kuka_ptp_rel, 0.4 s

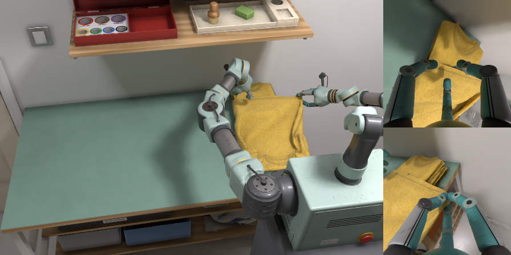R joints 90 38 -121 70 12 12 -144, 735 -192 850, 67 58 -47, 17 -73 -66, 0, tips 0 -5 148, 5 4 148, -10 7 148. L joints 86 16 -83 55 -121 72 -12, 747 75 894, 45 -27 -85, 72 -45 53, 44, tips 0 30 147, 26 -15 146, -26 -15 146. Torso joints 284. Base. Camera -551 503 1993, 70 -11 -70, -14 -99 1

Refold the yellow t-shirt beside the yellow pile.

R: PTP_REL {A1 -0.26, A2 0.85, A3 0.07, A4 -1.21, A5 -0.62, A6 2.11, A7 -0.01}
R: GRIP(38.8)
L: GRIP(44.5)
